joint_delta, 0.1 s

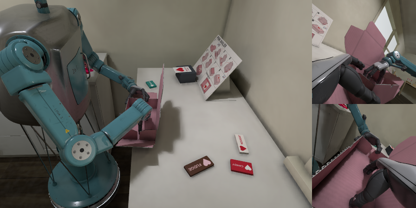R joints 36 31 -52 99 62 -62 -32, 409 -67 767, -4 2 -100, 22 97 1, 86, tips 16 -3 124, 21 97 125, 3 98 125. L joints 6 29 -29 84 138 -48 -48, 377 70 813, -20 -97 -16, -93 24 -27, 91, tips 16 9 124, 22 -98 126, 9 -97 126. Torso joints 296. Base. Camera 418 -768 1446, 6 79 -61, 100 -6 2

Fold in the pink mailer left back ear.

R505492491487492489505502i500499500m501502502 L506500495490500503512499t499499500i500500500m495499499 B500500500
